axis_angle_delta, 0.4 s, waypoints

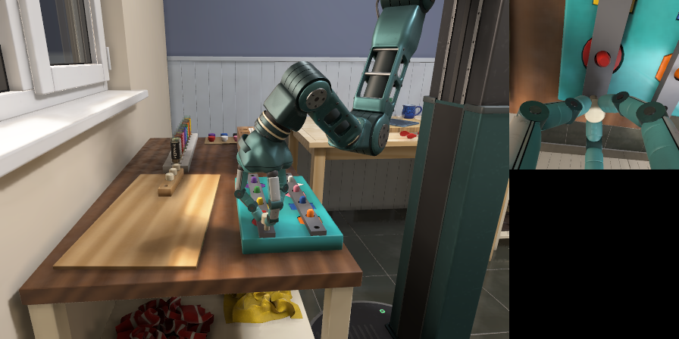R 431 242 875, -4 2 -100, -94 34 4, 13, tips 0 -12 151, 12 7 151, -16 9 151. Base. Camera 517 827 1154, -10 -95 -31, -99 11 1

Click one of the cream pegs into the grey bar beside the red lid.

position: 0.0 0.0 -1.8; rotation: -0.29 -0.96 -0.03 0.3; gripper: 4.0; thumb: -0.1 3.3 -2.6; index: -4.3 -2.2 -4.6; middle: 4.4 -2.5 -4.4
base: 0.0 0.0 0.0
